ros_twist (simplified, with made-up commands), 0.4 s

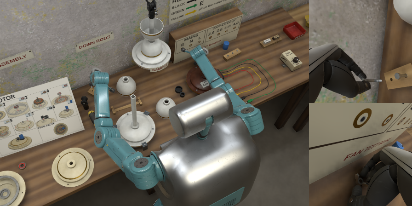R 660 -409 845, 13 5 -99, 38 -92 0, 13, tips 17 27 106, 17 67 108, 6 44 74. L 724 223 953, 25 43 -87, -86 50 0, 0, tips 15 -37 124, 16 -58 125, 7 -44 63. Base. Camera -373 444 2452, 47 -26 -84, -46 -89 1

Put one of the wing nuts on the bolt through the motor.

right_twist: {linear: {x: 0.000, y: 0.000, z: 0.000}, angular: {x: 0.00, y: 0.00, z: 0.00}}
right_gripper: {position: 0.007}
right_thumb: {thumb_x: 0.002, thumb_y: 0.013, thumb_z: 0.000}
right_index: {index_x: 0.004, index_y: -0.011, index_z: -0.001}
right_middle: {middle_x: 0.000, middle_y: 0.000, middle_z: 0.000}
left_twist: {linear: {x: 0.000, y: 0.000, z: 0.000}, angular: {x: 0.00, y: 0.00, z: 0.00}}
left_gripper: {position: 0.000}
left_thumb: {thumb_x: 0.000, thumb_y: 0.000, thumb_z: 0.000}
left_index: {index_x: 0.000, index_y: 0.000, index_z: 0.000}
left_middle: {middle_x: 0.000, middle_y: 0.000, middle_z: 0.000}
cmd_vel: {linear: {x: 0.000, y: 0.000}, angular: {z: 0.000}}
